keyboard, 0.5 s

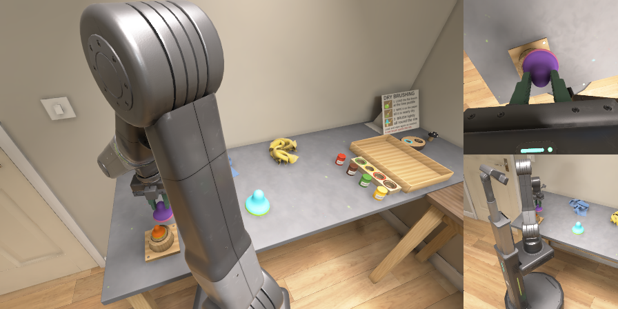R -226 543 432, 1 100 1, 99 -1 11, 30. Base. Camera 715, 0 62 79, 100 0 0

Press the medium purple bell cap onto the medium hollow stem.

> a14 f9 s17 x10
